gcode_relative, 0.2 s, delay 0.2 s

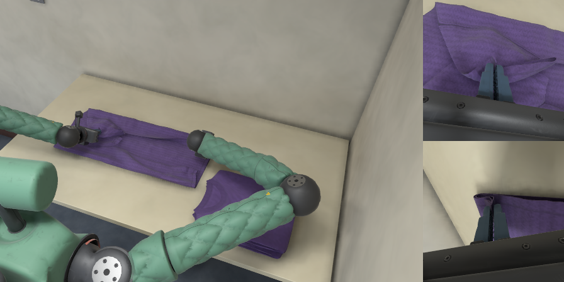R 805 -256 30, 64 -1 -77, -77 1 -64, 4. L 711 240 38, 81 -1 -59, -1 -100 0, 4. Base. Camera -267 -603 1192, 68 21 -71, 33 -94 3

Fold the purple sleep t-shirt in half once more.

T1 G91 G1 X-0.4 Y0.7 Z0.4 A0.2 B-0.3 C0.0 S20.1
T2 G91 G1 X-0.1 Y-0.2 Z-0.4 A0.0 B0.0 C0.0 S21.7
